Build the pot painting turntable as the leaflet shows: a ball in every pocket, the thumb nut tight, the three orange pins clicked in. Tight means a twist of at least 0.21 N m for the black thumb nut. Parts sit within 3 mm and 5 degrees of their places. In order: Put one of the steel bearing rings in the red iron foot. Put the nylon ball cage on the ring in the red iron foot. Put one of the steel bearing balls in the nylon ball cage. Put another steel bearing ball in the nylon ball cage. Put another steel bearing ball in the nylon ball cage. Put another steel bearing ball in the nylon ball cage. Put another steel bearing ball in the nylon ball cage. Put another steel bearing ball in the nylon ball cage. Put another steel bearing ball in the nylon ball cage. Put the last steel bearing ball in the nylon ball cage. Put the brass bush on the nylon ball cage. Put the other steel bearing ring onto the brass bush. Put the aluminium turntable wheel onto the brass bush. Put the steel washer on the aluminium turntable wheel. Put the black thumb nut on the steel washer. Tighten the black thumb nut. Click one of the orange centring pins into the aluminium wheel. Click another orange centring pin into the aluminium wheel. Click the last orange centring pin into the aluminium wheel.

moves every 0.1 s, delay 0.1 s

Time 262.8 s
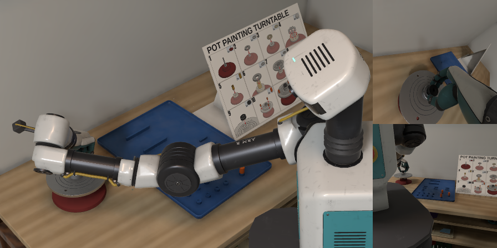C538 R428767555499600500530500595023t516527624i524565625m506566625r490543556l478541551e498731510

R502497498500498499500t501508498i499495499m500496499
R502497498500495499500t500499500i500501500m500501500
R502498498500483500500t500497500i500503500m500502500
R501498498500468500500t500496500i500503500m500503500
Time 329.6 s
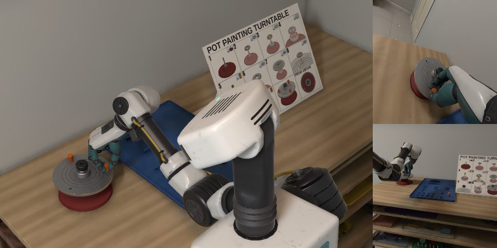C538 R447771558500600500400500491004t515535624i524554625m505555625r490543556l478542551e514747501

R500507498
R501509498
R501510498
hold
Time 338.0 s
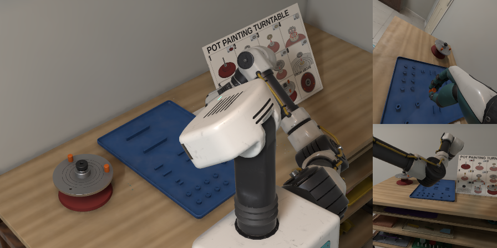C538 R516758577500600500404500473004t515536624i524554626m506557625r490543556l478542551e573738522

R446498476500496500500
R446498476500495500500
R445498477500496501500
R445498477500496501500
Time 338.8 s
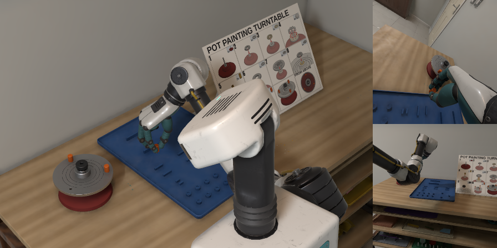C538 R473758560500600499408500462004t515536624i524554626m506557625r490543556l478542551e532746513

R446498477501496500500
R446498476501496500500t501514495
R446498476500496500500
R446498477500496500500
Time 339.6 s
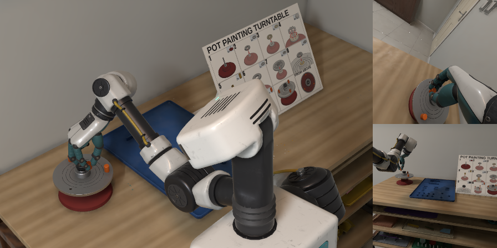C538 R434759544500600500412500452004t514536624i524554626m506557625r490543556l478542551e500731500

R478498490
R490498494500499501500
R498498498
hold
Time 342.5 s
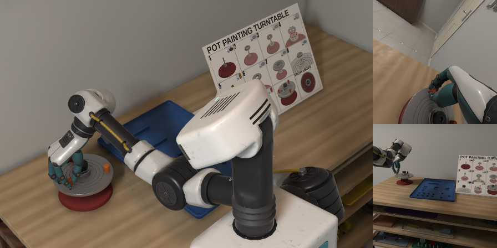C538 R426769541500600500413500450005t515535624i524554625m507556625r490543556l478542551e498730498

R500502498
R500502499
R500503499
R501504499
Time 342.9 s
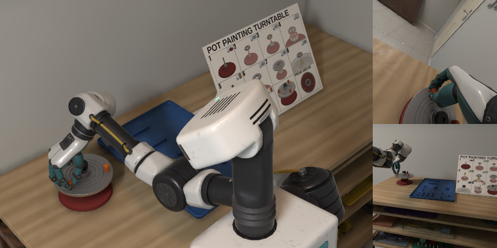C538 R426770541500600500413500450005t515535624i524553625m507556625r490543556l478542551e498730498

R501504498
R501505498
hold
hold
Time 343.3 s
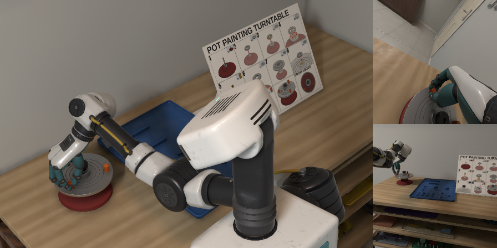C538 R426771541500600500413500450005t515535624i524553625m507556625r490543556l478542551e498731497

hold
hold
R501505499
R501508499
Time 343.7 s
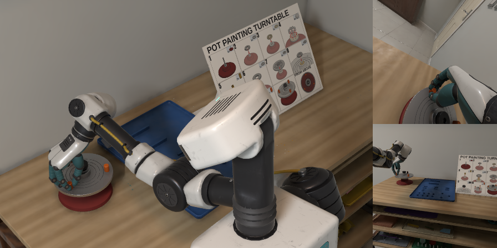C538 R426771541500600500413500450004t515535624i524553625m507556625r490543556l478542551e498730498

R501509498
R502510498
hold
R502508498
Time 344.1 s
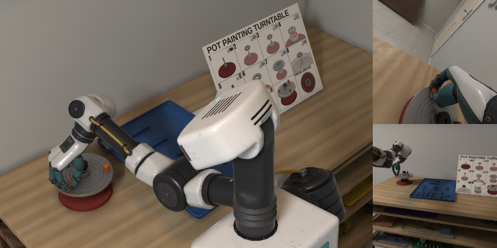C538 R426772541499600500413499450004t515535624i524553625m507556625r490543556l478542551e498731498

R502508498500501499500
hold
hold
hold
R502503499t501507498i499496498m500496498
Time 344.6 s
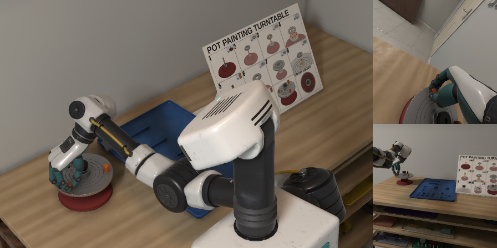C538 R426772541499600501413500451004t515535624i524553625m507556625r490543556l478542551e498731497

R502499499t500501500i500500501m500499500
R501498499t500498500i500502500m500502500
R501497498t500496500i500504500m500504500
R501495498t500490500i500514499m500511500r500499502l500499501
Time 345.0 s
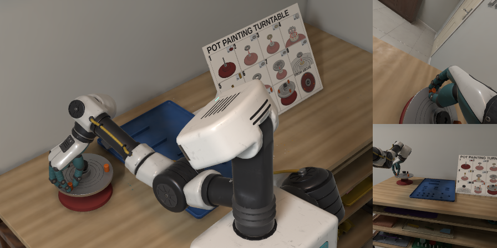C538 R426772541500600500413500451009t514532624i524555626m507558625r490543556l478542551e498731497

R501492498t500483500i501523500m500520500r500496503l500498505
R500483497t500488500i499518499m500515500r500499505l500499504
R497473495t500494500i499508500m500508500r500499504l501498504
R491460490r500500507l501499505
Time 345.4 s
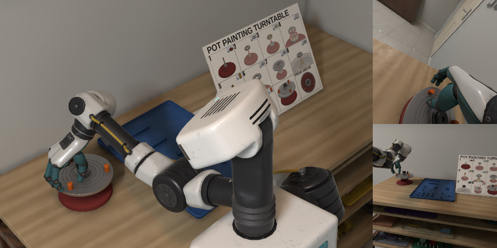C538 R426767540500600500413500451042t514519624i524575625m507575625r490541560l478540555e497730497

R485453485m500499500r500499505
R478453478r500500504
R475459475
R477468477
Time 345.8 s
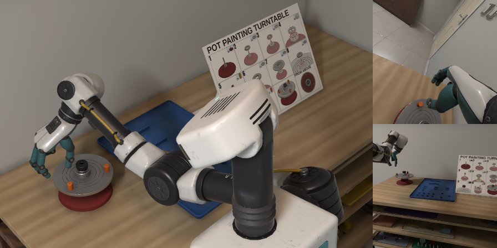C538 R417748532500600500413500451041t514519624i523575625m507575625r490540565l479539559e492721494

R483476483
R491487491
hold
hold
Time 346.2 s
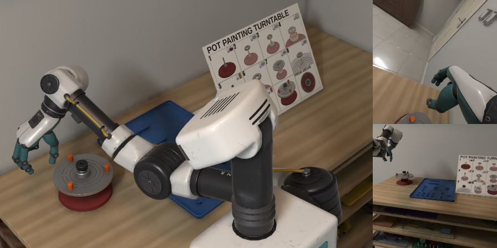C538 R413744529500600500413500451041t514519624i523575625m507575625r490541566l479539559e489716493

hold
hold
hold
hold
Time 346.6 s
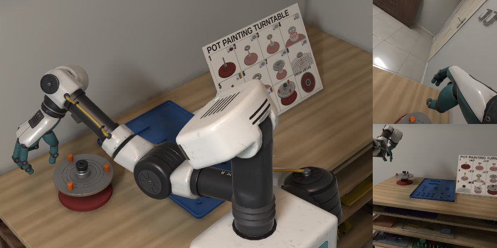C538 R413744529500600500413500451041t514519624i523575625m507575625r490541566l479539559e489716493

hold
hold
hold
hold
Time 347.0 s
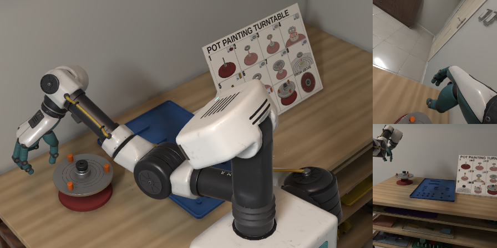C538 R413744529500600500413500451041t514519624i523575625m507575625r490541566l479539559e489716493

done
